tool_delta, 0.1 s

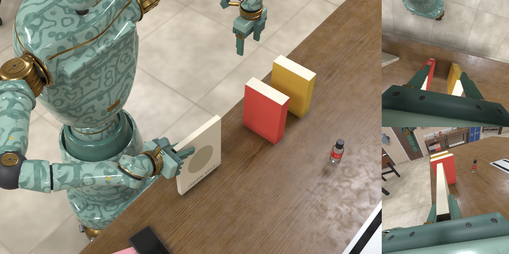R -54 1175 844, 68 40 62, 67 0 -74, 18. L 140 1115 1200, 0 100 0, 66 0 75, 75. Camera 1388, -3 79 62, 100 4 0

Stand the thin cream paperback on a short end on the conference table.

R495500502500501500482 L500500500500500500500
